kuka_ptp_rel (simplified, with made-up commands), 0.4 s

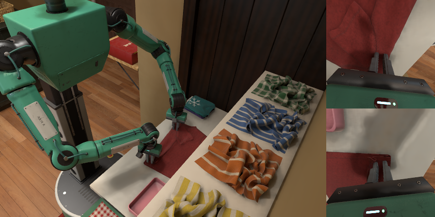R joints 35 5 -76 78 35 -84 139, 450 78 800, 0 0 -100, -94 -34 0, 12. L joints 8 51 -43 102 43 -74 -35, 413 350 801, 0 1 -100, -95 -30 0, 12. Torso joints 824. Base. Camera 950 -490 1812, -45 60 -66, 78 62 3

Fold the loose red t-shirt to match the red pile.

R: PTP_REL {A1 1.00, A2 -0.11, A3 2.45, A4 2.03, A5 0.52, A6 -3.58, A7 2.52}
R: GRIP(27.4)
L: PTP_REL {A1 2.70, A2 1.01, A3 0.41, A4 1.69, A5 2.47, A6 -3.11, A7 -2.17}
L: GRIP(27.1)
